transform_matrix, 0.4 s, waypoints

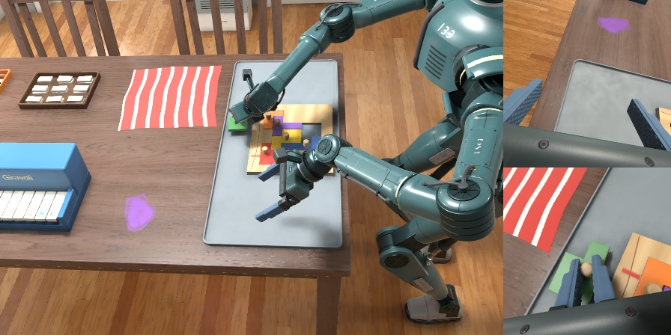R 615 -60 48, 40 -53 -75, -80 -61 1, 14. L 515 325 149, 75 4 -66, 3 -100 -2, 110. Base. Camera 393 1077 1073, 12 -67 -74, -99 -9 -8
right matrix: 0.459 -0.796 0.395 0.615 -0.597 -0.606 -0.527 -0.060 0.659 0.006 -0.753 0.048; gripper: 0.014
left matrix: 0.661 0.034 0.749 0.515 0.009 -0.999 0.037 0.325 0.750 -0.018 -0.661 0.149; gripper: 0.110
base: 0.000 0.000 0.000

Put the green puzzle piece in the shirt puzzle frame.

right matrix: 0.679 -0.405 0.612 0.590 -0.299 -0.914 -0.274 -0.055 0.671 0.004 -0.742 0.073; gripper: 0.000
left matrix: 0.661 0.034 0.749 0.515 0.009 -0.999 0.038 0.325 0.750 -0.018 -0.661 0.149
